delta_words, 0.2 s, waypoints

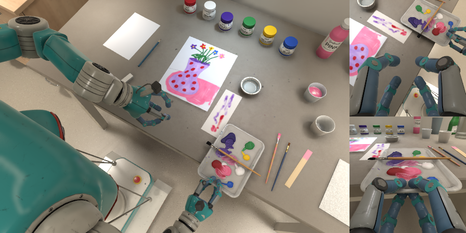R 104 771 109, 59 13 79, 52 69 -50, 5, tips 0 -12 122, 11 0 123, 0 6 123, -6 0 123. L -53 606 275, 64 77 0, 54 -46 -71, 36, tips 0 25 123, 25 0 123, 0 -25 123, -25 0 123. Camera 781, -3 92 40, 100 3 0

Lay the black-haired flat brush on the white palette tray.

R left 1 down 11 tipnear 2 tipleft 1 close 5t500504498i483505489m499481488r521504485 L right 0 tipaway 0 open 1t500500500i500500500m500500500
